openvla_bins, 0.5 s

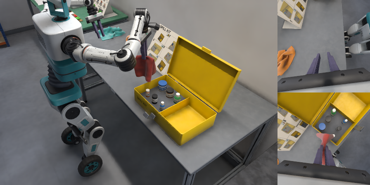R 34 -214 1347, 9 73 68, -44 64 -63, 10. L -295 -445 1782, 31 88 36, -72 46 -52, 31. Base. Camera 994, -1 -76 -65

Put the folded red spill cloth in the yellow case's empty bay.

180 173 76 146 164 143 12 128 128 128 128 128 128 61 128 128 128
